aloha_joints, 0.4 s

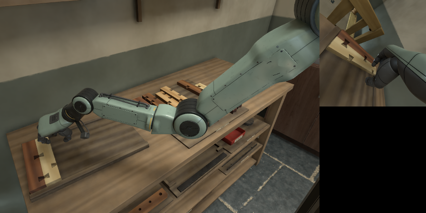R joints -30 33 67 4 -50 -37, 738 389 91, 42 -11 -90, 50 86 13, 27, tips 20 24 148, 20 88 150, 8 52 89, -14 48 79. Torso joints 675. Base. Camera 38 557 649, 56 -61 -56, -74 -67 0
[-0.527, 0.577, 1.161, 0.066, -0.870, -0.654, 0.24, 0.020, 0.024, 0.148, 0.020, 0.088, 0.150, 0.008, 0.052, 0.089, -0.014, 0.048, 0.079, 0.675, 0.000, 0.000, 0.000]

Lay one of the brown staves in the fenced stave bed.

[-0.522, 0.483, 1.336, -0.303, -1.029, -0.140, 0.24, 0.020, 0.024, 0.148, 0.020, 0.088, 0.150, 0.008, 0.053, 0.090, -0.013, 0.048, 0.080, 0.675, 0.000, 0.000, 0.000]
